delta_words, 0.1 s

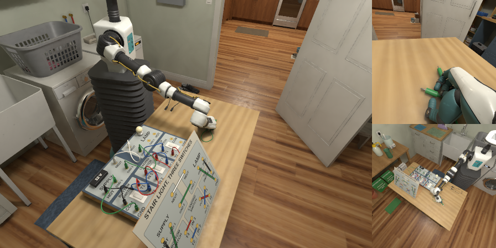R 134 834 901, -18 90 40, 91 0 41, 9, tips 18 30 106, 18 64 107, 6 43 74, -10 40 66, -22 39 60. Base. Camera 830, 2 67 74, 100 -3 0

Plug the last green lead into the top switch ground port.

R left 1 down 4 tipaway 0 close 3t499504501i500496501m500500500r500500501l500500500 B500500500
